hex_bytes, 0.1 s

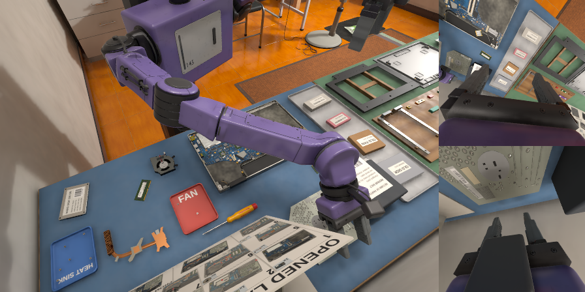R 265 525 139, 30 75 -59, 90 -2 43, 50. L 334 272 537, 0 100 0, 69 0 73, 94. Base. Camera 1390, -3 78 62, 100 4 0

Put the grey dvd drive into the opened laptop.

81980281F800800800780800800800800800800000800800800
